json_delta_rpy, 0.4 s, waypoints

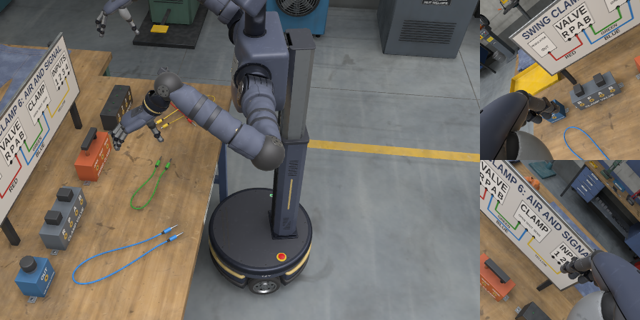R 513 -14 526, -1 0 -100, 100 0 -1, 96, tips 15 -12 123, 21 106 124, 4 106 125, -13 107 122, -28 104 102. L 428 428 437, 0 0 -100, -100 0 0, 96, tips 15 12 123, 21 -106 124, 4 -106 125, -13 -107 122, -28 -104 102. Base. Camera 220 1434 1366, -6 -70 -72, -100 8 0

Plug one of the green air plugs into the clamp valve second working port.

{"right": {"position": {"x": -4.4, "y": -2.8, "z": 1.7}, "rotation": {"roll": 0.1, "pitch": -0.3, "yaw": 0.0}}, "left": {"position": {"x": -4.5, "y": -1.4, "z": 1.8}, "rotation": {"roll": 0.1, "pitch": -0.3, "yaw": 0.0}}, "base": {"forward": 0.0, "left": 0.0, "turn_left": -0.1}}
